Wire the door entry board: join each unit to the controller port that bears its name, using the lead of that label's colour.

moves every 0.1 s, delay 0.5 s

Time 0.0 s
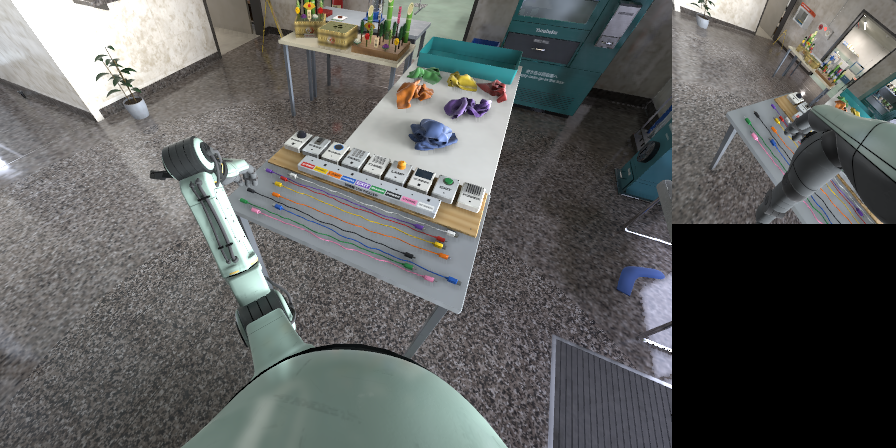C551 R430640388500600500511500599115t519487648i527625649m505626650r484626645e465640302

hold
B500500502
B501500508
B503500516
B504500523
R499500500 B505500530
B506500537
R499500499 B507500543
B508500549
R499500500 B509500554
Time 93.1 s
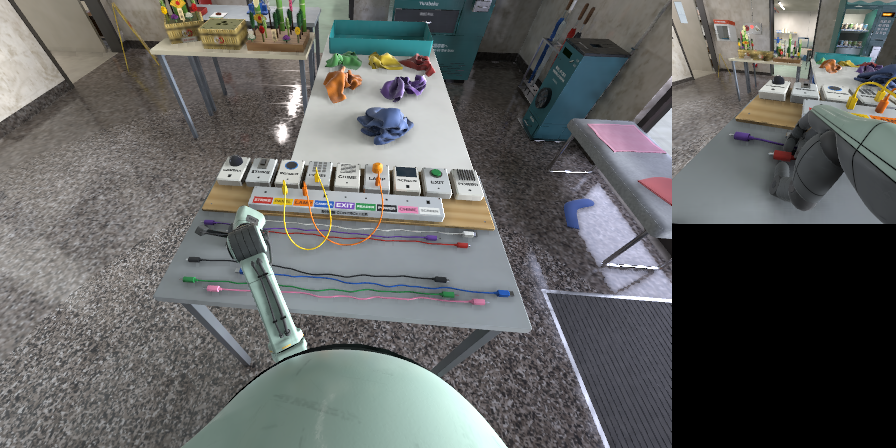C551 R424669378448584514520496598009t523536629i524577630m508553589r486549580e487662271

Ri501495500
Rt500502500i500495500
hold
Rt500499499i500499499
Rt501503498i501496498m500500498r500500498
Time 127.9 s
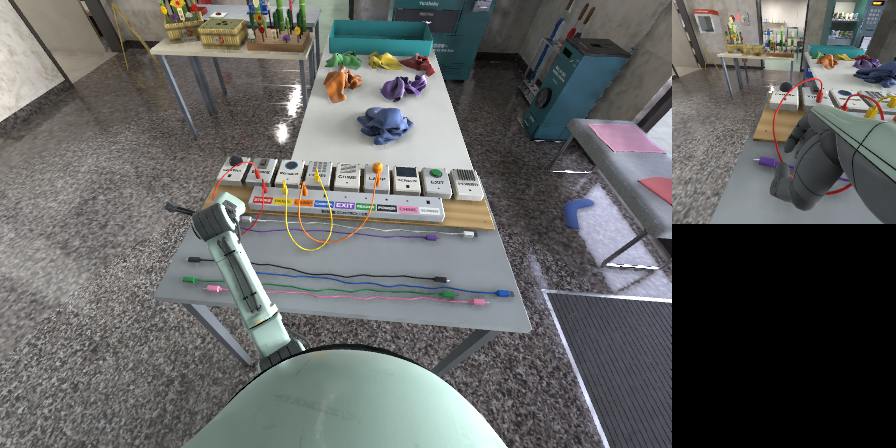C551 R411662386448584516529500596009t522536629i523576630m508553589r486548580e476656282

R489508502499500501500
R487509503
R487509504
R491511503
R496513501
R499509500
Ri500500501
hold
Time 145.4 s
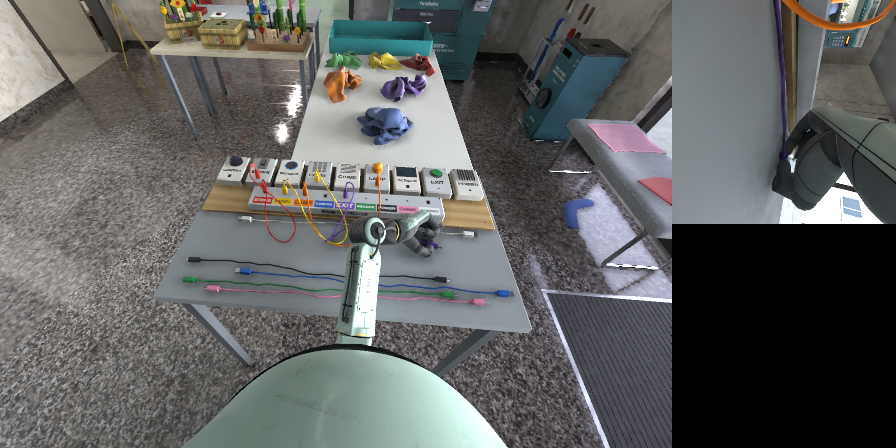C551 R572668367577558473536494593001t522540628i525569630m508552583r486548574e506662273

R495477507503500507500t501508497i500492496m500501498r500501498
R496474509505500514500t501505498i500494497m500501498r500502498
R499473512506499517500t501506497
R501476515506499518500t501508496i501492496
R503478517506499518500t502510496i502491495
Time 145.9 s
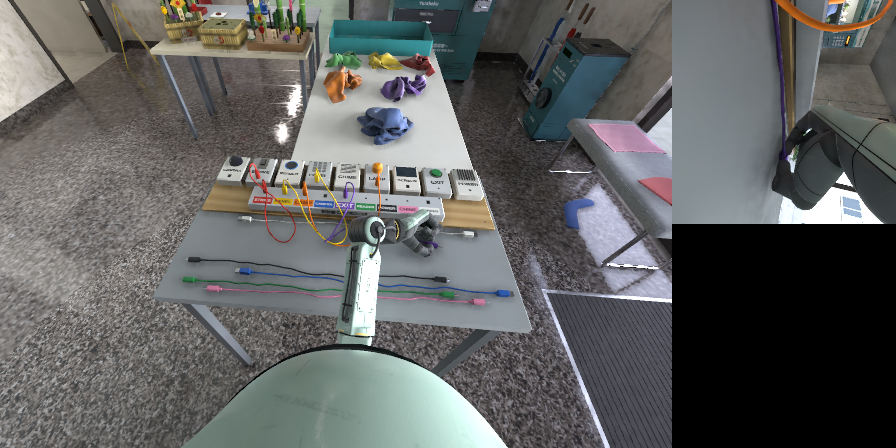C551 R571665367577558473536494593001t522541628i526569630m508553577r486550569e506661275

R504479519507499518500t502511495i502489494
R506482520507500518500t502510496i502491495
R508484520506500518500t502511495i502489494
R509486521506499518500t501510496i502490495
R510487522507499518500t502511495i502489494
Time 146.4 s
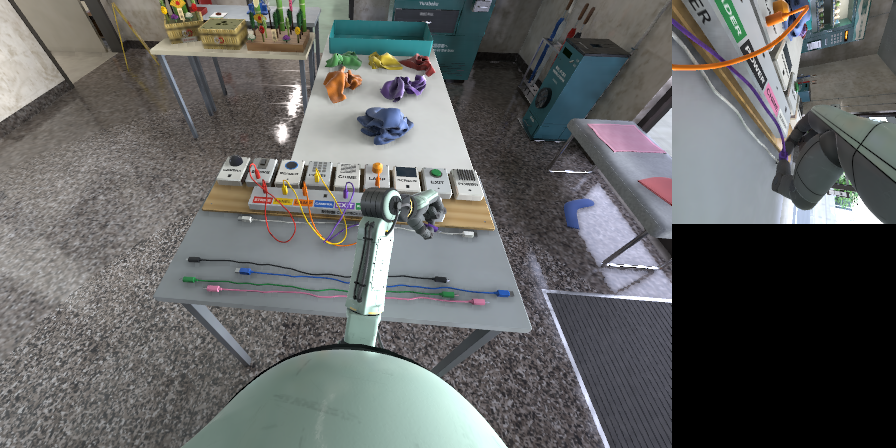C551 R569653374558579481536495593002t522541628i524569630m508554575r486552567e513655289

R511489522507499518500t502513494i502488493
R512490522507499518500t502514493i502486492
R512492523507499517500
R512494523507500517500t502516492i503485491
R513496523507500518500
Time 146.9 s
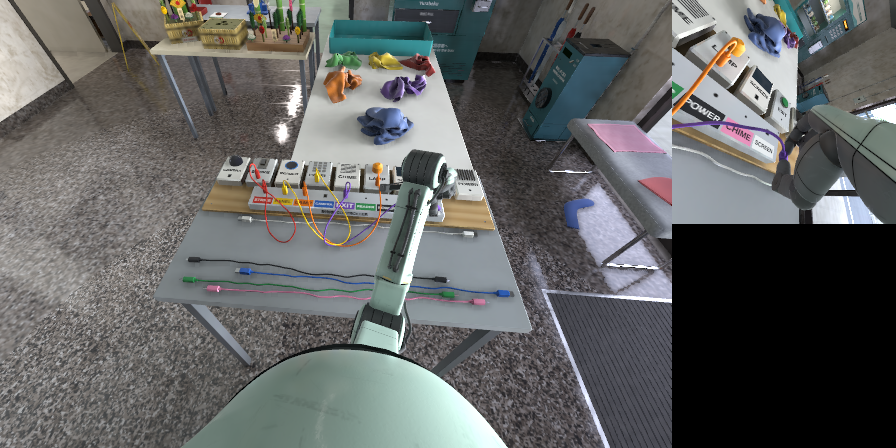C551 R572644386528596492537497593001t522541628i525569630m508554575r486552567e526644302

R513497524508499518500
R513500524508499518500
R512504524507500517500
R511510522507500517500
R510515520508500517500
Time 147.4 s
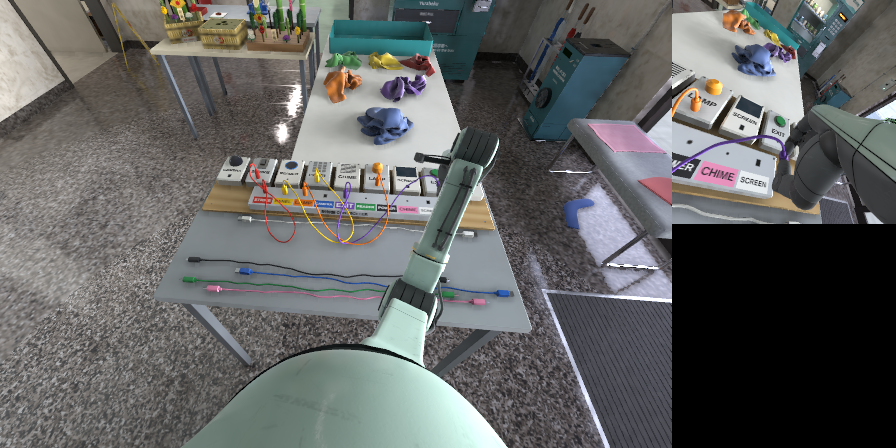C551 R577640399495600504536498593001t522542628i527568631m508554575r486552567e540633308

R509519515507500516500t505515493i498484491
R507521510506500513500
R503521506504500508500
R501519503
R500512501
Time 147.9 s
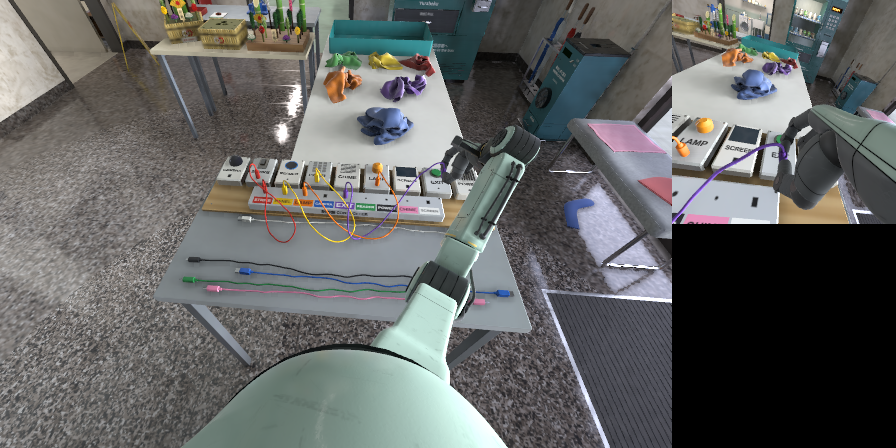C551 R582641413461591515535499594000t521542628i530568631m508554575r486552567e552624310

R499506500t503515493i503486492
Rt503510495i502490494
R500501500t502507497i500493496
hold
hold
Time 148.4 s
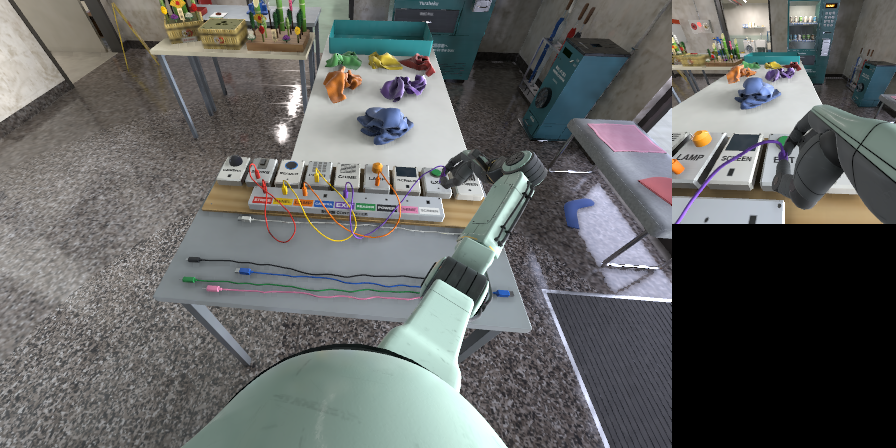C551 R584650417447582521534498594001t522541629i525568631m508554575r486552567e555622309

hold
R501502499501501501500
R502504499502501502500
R501505499502500502500
R500504500
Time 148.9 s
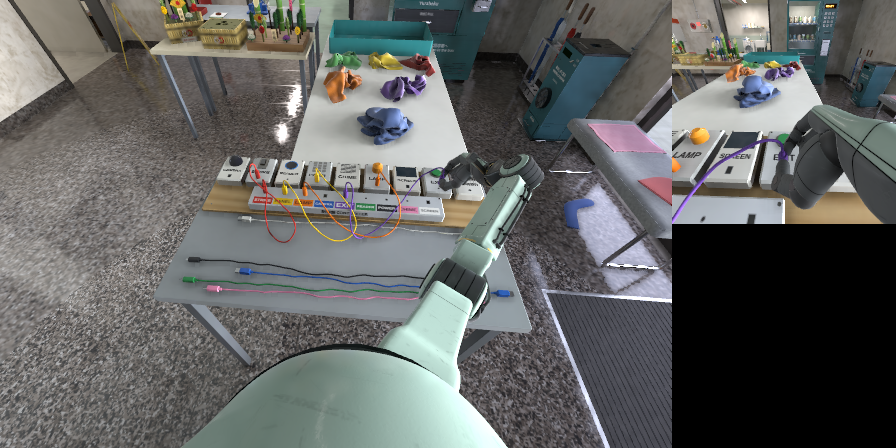C551 R584651417447582521535498594001t523541629i525568631m508554575r486552567e554622309

R500505500
R500504500
hold
Rt501509496i501492496
Rt501510495i502491495
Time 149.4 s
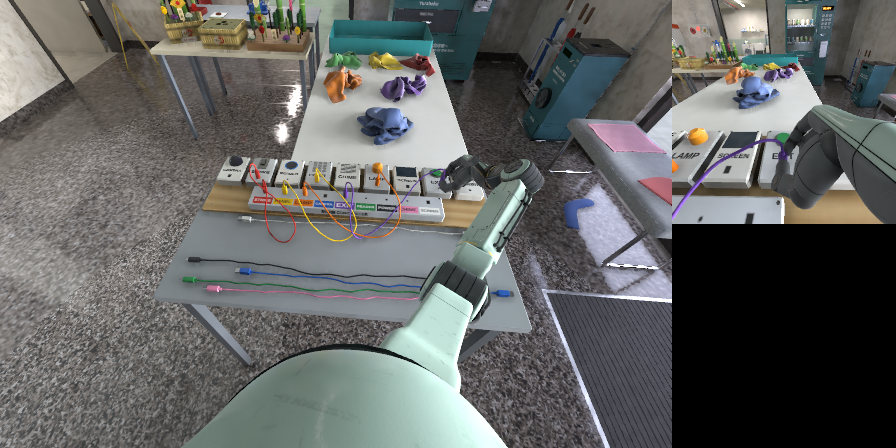C551 R584653417445580523535497594001t523541629i524568631m508554575r486552567e555623308

Rt501512494i502489494
Rt502513493i503488493
Rt502515492i503486492
Rt502516492i503485491
hold
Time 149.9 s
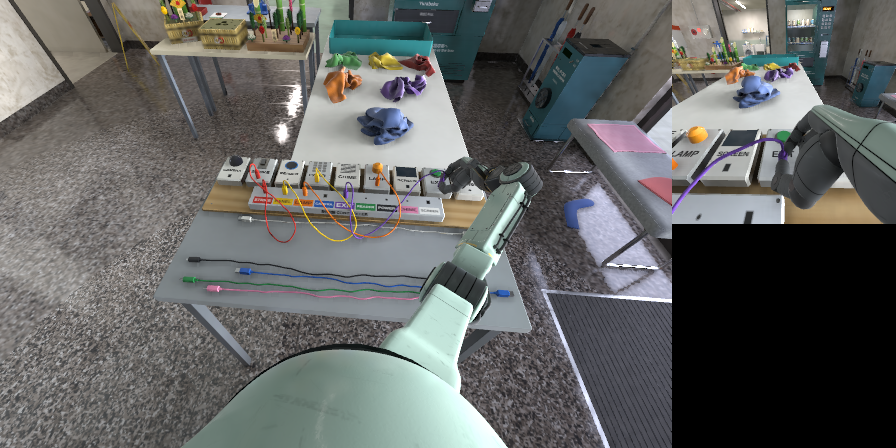C551 R584654417445580524535497594001t523541629i524568631m508554575r486552567e555623308

Rt502514493i501486492
Rt502515492i503486491
R500501500t503519490i504482489
R500504500i504483489
R499507500t502516492i503485491
